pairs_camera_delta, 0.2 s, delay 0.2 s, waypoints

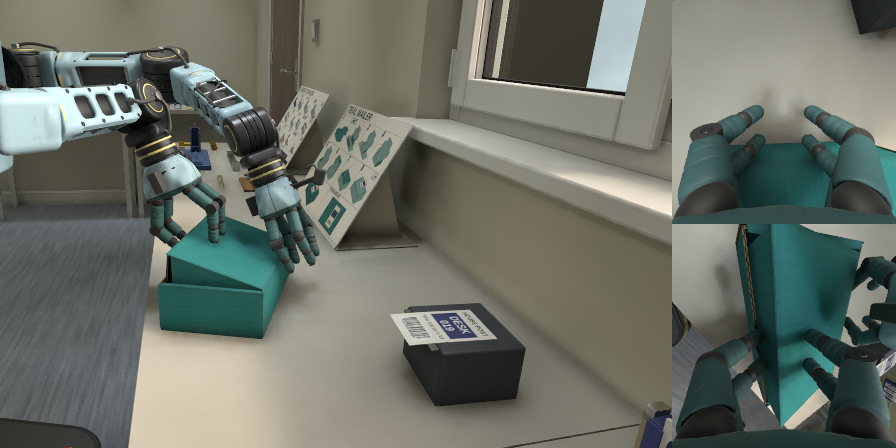R -219 21 835, 37 89 26, 93 -33 -19, 41, tips 18 -28 132, 19 29 131, -19 29 131, -19 -28 131. L -57 54 869, 37 92 13, -7 17 -98, 41, tips 18 29 131, 19 -29 131, -19 -29 131, -19 29 131. Base. Camera 397, 6 -95 -31

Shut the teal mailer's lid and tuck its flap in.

R: position x=-4 y=+6 z=+3 rotation rx=+1.2 ry=-4.0 rz=+12.3 grip=-18 thumb thumb_x=+0 thumb_y=+2 thumb_z=-1 index index_x=+0 index_y=-4 index_z=+0 middle middle_x=+0 middle_y=-5 middle_z=-1 ring ring_x=+0 ring_y=+2 ring_z=+0 | L: position x=+5 y=-21 z=-6 rotation rx=-0.1 ry=-0.1 rz=-0.1 grip=-1 thumb thumb_x=+0 thumb_y=+0 thumb_z=+0 index index_x=+0 index_y=+1 index_z=+0 middle middle_x=+0 middle_y=+1 middle_z=+0 ring ring_x=+0 ring_y=+0 ring_z=+0 | base forward=+0 left=+0 turn_left=+0.0
